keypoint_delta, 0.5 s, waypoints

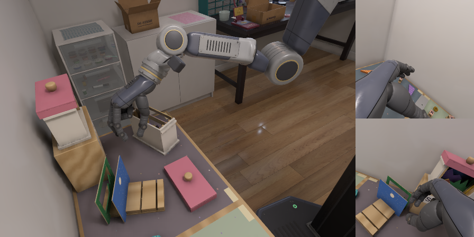R -140 359 394, -6 95 -32, -91 -18 -37, 22, tips 15 28 125, 24 65 125, 7 65 126, -10 41 65, -22 40 58. L 214 240 -57, -86 50 3, 11 13 99, 96, tips 15 12 123, 21 -106 124, 4 -106 125, -13 -107 122, -28 -104 102. Base. Camera 511, -5 63 77, 100 8 0

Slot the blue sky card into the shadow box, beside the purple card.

R492511411479501495466496517t500500500i500500500m500500500r500499501l501499501 L500500499500501501500501501 B500500500
